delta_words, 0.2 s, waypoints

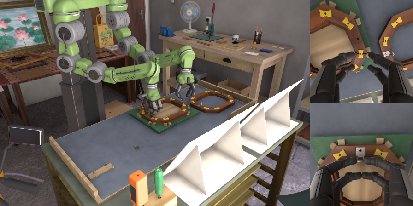R -26 696 1224, 0 100 0, -65 0 76, 14, tips 19 -16 131, 18 13 131, -18 8 128, -18 -7 128. L 162 648 1318, 0 100 0, 95 0 30, 32, tips 19 24 146, 18 -24 147, -18 -24 147, -18 24 147. Base. Camera 1633, -1 46 89, 100 2 0

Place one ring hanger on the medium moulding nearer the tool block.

R up 1 open 1t500499500i500501500m500501500r500499500 L right 0 close 1i500500499m500500500r500500500 B500500500
